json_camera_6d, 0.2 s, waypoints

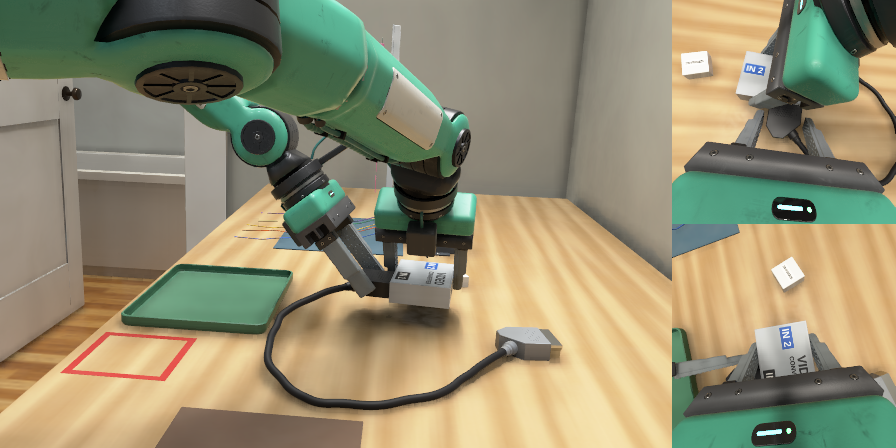R 111 63 837, 9 73 68, 97 8 -21, 70. L 38 63 812, 59 81 5, -23 23 -95, 58. Camera 297, 3 -97 -23
{"right": {"position": [0.111, 0.063, 0.837], "rotation": [0.213, -0.678, 0.704, 0.973, 0.083, -0.215], "gripper": 0.070}, "left": {"position": [0.038, 0.063, 0.812], "rotation": [0.776, -0.546, -0.316, -0.226, 0.226, -0.947], "gripper": 0.058}}

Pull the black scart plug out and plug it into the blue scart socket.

{"right": {"position": [0.111, 0.062, 0.836], "rotation": [0.214, -0.676, 0.705, 0.973, 0.084, -0.215], "gripper": 0.060}, "left": {"position": [0.043, 0.069, 0.811], "rotation": [0.775, -0.548, -0.316, -0.225, 0.228, -0.947], "gripper": 0.058}}
